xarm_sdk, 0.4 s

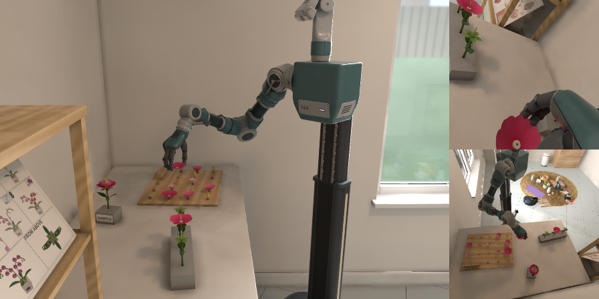R 437 -393 212, 0 -1 -100, 98 19 0, 66, tips 15 6 124, 24 88 125, 6 87 125, -10 43 56, -22 41 51. Base. Camera 1376 856 727, -67 -69 -28, -72 69 0
arm.set_servo_cartesian([437.1, -392.5, 211.9, 179.9, 0.5, 100.7])
arm.set_gripper_position(587)
arm.move_thumb(15.1, 6.3, 124.2)
arm.move_index(23.6, 88.2, 124.9)
arm.move_middle(5.7, 87.0, 125.0)
arm.move_ring(-10.1, 43.1, 55.7)
arm.move_little(-21.7, 41.2, 51.0)
base.move(0.0, 0.0, 0.0)

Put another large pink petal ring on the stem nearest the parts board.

arm.set_servo_cartesian([500.0, -313.2, 217.1, 179.8, 0.2, 102.3])
arm.set_gripper_position(456)
arm.move_thumb(15.8, 15.7, 124.2)
arm.move_index(23.0, 82.9, 125.1)
arm.move_middle(6.0, 83.1, 124.1)
arm.move_ring(-10.4, 42.6, 55.7)
arm.move_little(-21.2, 40.7, 51.6)
